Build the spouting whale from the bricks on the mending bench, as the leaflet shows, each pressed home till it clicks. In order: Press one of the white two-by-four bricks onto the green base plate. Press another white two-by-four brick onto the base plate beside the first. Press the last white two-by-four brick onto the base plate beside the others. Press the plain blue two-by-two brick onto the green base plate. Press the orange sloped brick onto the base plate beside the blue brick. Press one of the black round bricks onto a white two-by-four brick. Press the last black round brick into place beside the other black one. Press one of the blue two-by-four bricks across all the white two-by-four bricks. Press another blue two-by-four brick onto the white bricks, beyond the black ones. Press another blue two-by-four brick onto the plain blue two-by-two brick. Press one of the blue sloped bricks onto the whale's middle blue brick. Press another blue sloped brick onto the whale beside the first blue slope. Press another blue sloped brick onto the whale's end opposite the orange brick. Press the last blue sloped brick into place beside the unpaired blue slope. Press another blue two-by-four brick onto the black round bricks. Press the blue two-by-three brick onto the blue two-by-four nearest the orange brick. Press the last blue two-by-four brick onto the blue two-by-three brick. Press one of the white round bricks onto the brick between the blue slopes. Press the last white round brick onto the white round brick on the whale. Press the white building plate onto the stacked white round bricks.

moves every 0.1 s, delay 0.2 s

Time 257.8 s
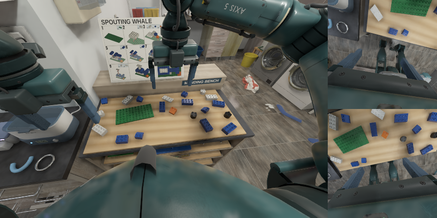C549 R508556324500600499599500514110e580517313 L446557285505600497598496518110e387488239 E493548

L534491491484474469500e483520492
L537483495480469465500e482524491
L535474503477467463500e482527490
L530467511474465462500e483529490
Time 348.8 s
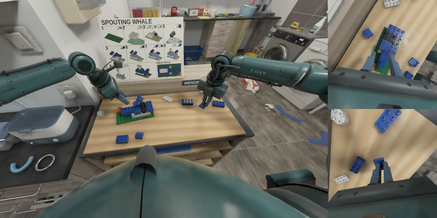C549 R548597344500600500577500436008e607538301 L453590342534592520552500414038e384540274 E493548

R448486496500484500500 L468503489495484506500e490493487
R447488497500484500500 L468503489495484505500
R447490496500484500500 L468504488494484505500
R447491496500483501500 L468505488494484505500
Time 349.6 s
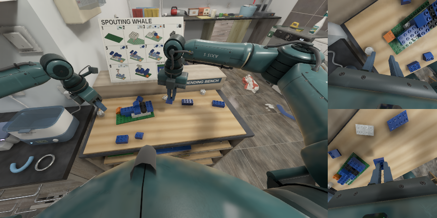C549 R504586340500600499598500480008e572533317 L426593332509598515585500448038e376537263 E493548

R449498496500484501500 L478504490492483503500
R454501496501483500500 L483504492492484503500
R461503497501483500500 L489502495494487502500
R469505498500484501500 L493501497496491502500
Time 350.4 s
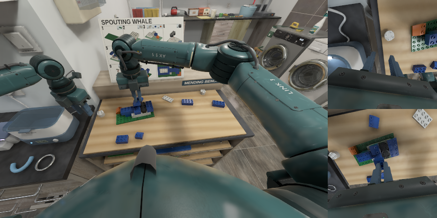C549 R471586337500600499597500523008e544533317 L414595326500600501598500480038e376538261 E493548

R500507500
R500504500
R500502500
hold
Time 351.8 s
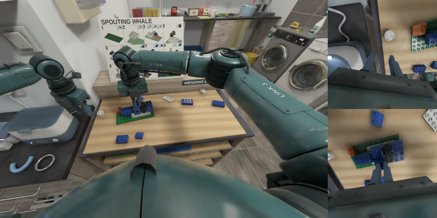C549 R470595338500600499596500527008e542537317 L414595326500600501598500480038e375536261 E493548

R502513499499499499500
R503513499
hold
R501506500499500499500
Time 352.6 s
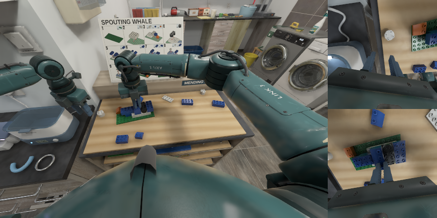C549 R470597338500600500596500528008e542538317 L414595326500600501598500480038e375536261 E493548

R500500500500500500510
R500499500500500500506
hold
R500497500
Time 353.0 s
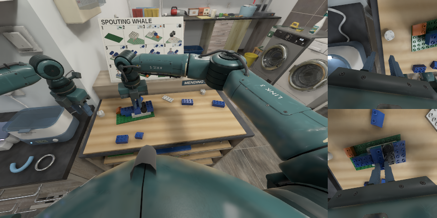C549 R470597338500600500596500528017e542538317 L414595326500600501598500480038e375536261 E493548

R500493500
R500488498
R501487489500504500500
R503488477500507500500
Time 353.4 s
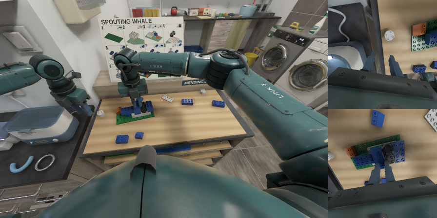C549 R470594337500600500596500528014e542537317 L414595326500600501598500480038e375536261 E493548

R504495465500510500500
R505503458500512500500
R506511454499513500500
R506515457499512500500
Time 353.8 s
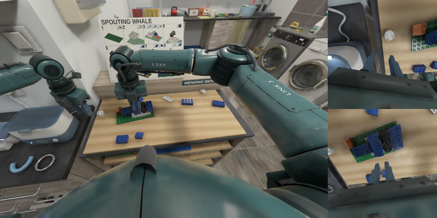C549 R471592324500600500599500515014e546535318 L414595326500600501598500480038e375536261 E493548

R505519463500512500500
R503521472500512500500
R502520482499510500500
R501518490500507500500
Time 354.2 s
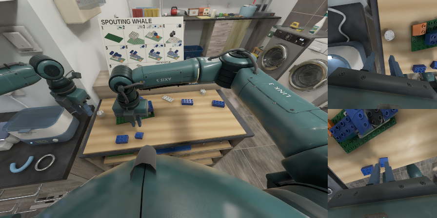C549 R474599309500600500600500497014e548539318 L414595326500600501598500480038e375536261 E493548

R500512496500504500500
R500507499
hold
hold
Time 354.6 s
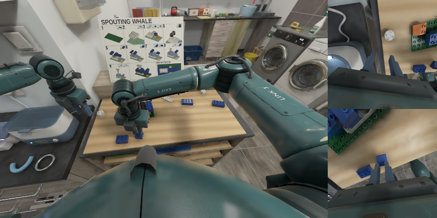C549 R474604306500600500600500490014e548541318 L414595326500600501598500480038e375536261 E493548

hold
R500501500500500500524
R500502500
R500503500
R500503500
R500503500
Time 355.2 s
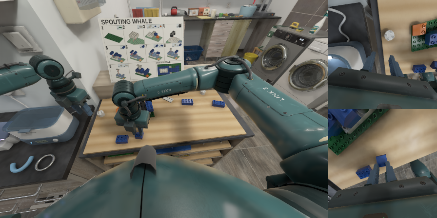C549 R474605306500600500600500490029e548542318 L414595326500600501598500480038e375536261 E493548

R500503500
R500508500
R500512500
R500511500
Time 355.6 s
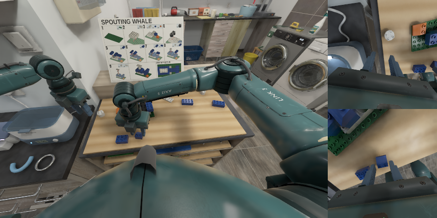C549 R474607306500600500600500490038e548543318 L414595326500600501598500480038e375536261 E493548

R500507500
R500504500
hold
hold
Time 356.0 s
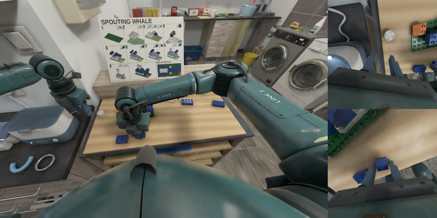C549 R474611306500600500600500490038e548545318 L414595326500600501598500480038e375536261 E493548

hold
hold
R500499500500500500462
hold
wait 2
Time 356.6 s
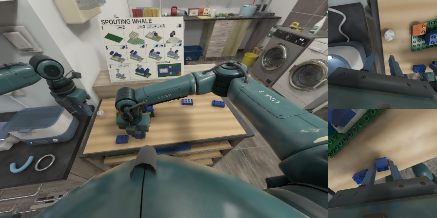C549 R474611306500600500600500490031e548545318 L414595326500600501598500480038e375536261 E493548

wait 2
R500497500
R500492500
R501485502500503500500
R501481505500508500500
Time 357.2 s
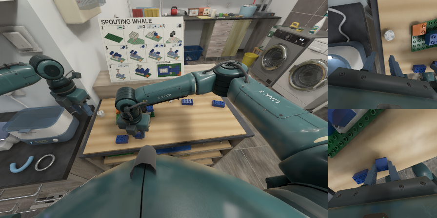C549 R474610306500600500600500490030e548544318 L414595326500600501598500480038e375536261 E493548

R503477512500514500500
R505475522500521500500
R508476531499527500500
R509480535499531500500
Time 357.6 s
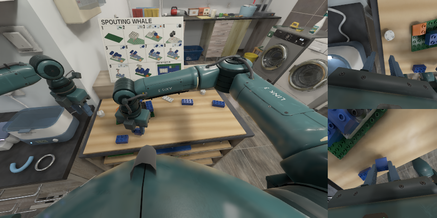C549 R475601310500600500597500476030e550539319 L414595326500600501598500480038e376536261 E493548

R509485537500533500500
R509488538501534499500
R510491537501533499500
R508495533500530500500
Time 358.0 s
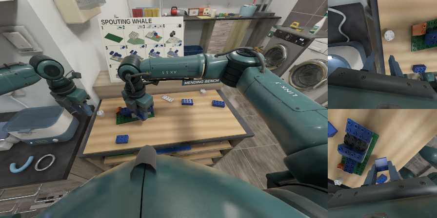C549 R478594324500600499576500435030e553536319 L414595326500600501598500480038e375536261 E493548

R507499528500526500500
R505503522500522500500
R504506515501517500500
R502507510501513500500
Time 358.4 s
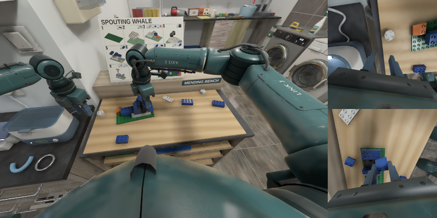C549 R481592337500600499547499411030e554535319 L414595326500600501598500480038e375536261 E493548

R501508505500508500500
R500509501500503500500
R500508500
R500506500
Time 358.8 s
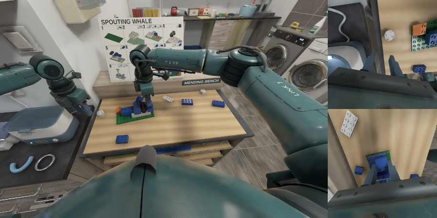C549 R482595341500600499527499404030e554537319 L414595326500600501598500480038e375536261 E493548

hold
R500501500
hold
hold
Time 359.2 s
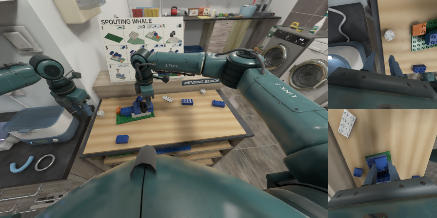C549 R482597341500600500528500404030e554538319 L414595326500600501598500480038e375536261 E493548

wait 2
R500502500
R500504500500500501500
R500506500
R500507500
R501510499500500499500
R502514499
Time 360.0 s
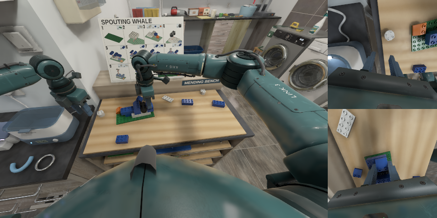C549 R482599341499600500528500404030e554539319 L414595326500600501598500480038e375536261 E493548

R502513499499500499500
hold
R501507500
R500502500500500500500
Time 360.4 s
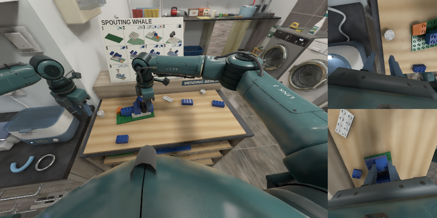C549 R482600342500600500528500404030e554540319 L413595326500600501598500480038e375537261 E493548

R500501500
hold
hold
hold
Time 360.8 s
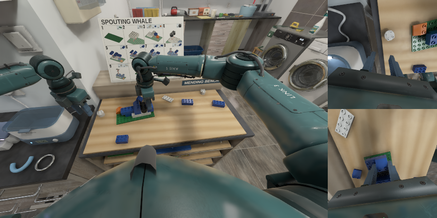C549 R482600341500600500528500404030e554539319 L414595326500600501598500480038e375536261 E493548

R500500500500500500540 L503500503500500500475
R500500500500500500540 L506500505
R500499500500500500538 L511499508
R500498500 L514499511
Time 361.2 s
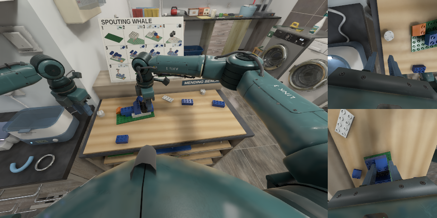C549 R482600341500600500528500404044e554540319 L415595327500600501598500480024e376536262 E493548

R500493500 L518499515
R502488501500499500500 L521500518
R512485502500495500500 L523500518
R526485504500491500500 L523500518
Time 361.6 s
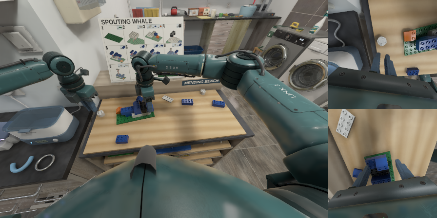C549 R483597341500600500528500404073e554538319 L422594333500600500598500480013e381537270 E493548

R540489507500487500500 L522499518
R550493508500485500500 L522499519
R554496508500484500500 L523500519
R555498508500484500500 L523501518e521498520
